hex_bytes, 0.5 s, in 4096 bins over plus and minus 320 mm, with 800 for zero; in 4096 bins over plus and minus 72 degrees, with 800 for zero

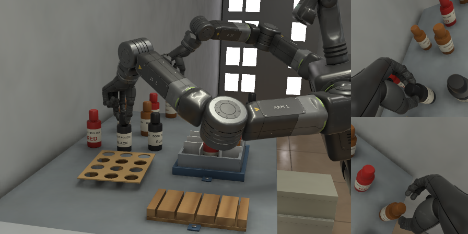R -9 310 1637, 0 100 0, -98 0 21, 45, tips 15 17 125, 24 77 125, 6 77 125, -10 40 66, -21 39 59. L -141 341 1252, 0 100 0, 54 0 -84, 23, tips 15 -25 124, 24 -63 126, 7 -63 126, -10 -40 66, -22 -39 60. Base. Camera 1243, 1 26 97, 100 -2 0

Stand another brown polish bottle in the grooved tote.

80080080080080080088780080080080080080080080080080080080080080080087D8C365D800800800F4280F7607CA7F48387E37FB83C7DE8008007E58068007E9800800800
